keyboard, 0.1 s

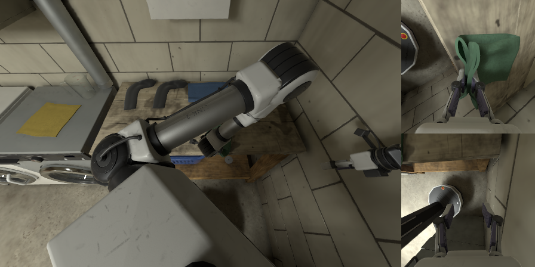R 501 511 179, -19 96 18, 98 18 4, 60. L 72 649 330, 19 88 42, 31 -47 83, 10. Camera 1550, 0 84 54, 100 0 0

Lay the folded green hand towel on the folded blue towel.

L> x10
